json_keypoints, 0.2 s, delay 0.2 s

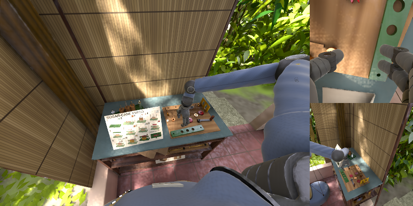R 597 -367 107, 1 -1 -100, -99 -11 -1, 62, tips 0 -43 177, 15 41 178, -15 42 178. Base. Head -13 46. Camera 135 -26 875, 68 -15 -72, -22 -98 0
{"arm": {"points": [595.9, -365.7, 226.8, 638.1, -362.5, 107.2, 556.3, -371.5, 106.4], "thumb": [0.0, -43.2, 176.8], "index": [15.2, 41.3, 178.4], "middle": [-15.2, 41.8, 178.0]}, "base": [0.0, 0.0, 0.000], "head": [-0.222, 0.798]}

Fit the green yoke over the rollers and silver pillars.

{"arm": {"points": [544.6, -404.8, 206.8, 586.2, -403.7, 86.9, 503.6, -407.4, 86.7], "thumb": [0.0, -43.9, 176.8], "index": [15.2, 41.5, 178.4], "middle": [-15.2, 41.9, 177.9]}, "base": [0.0, 0.1, 0.000], "head": [-0.219, 0.798]}
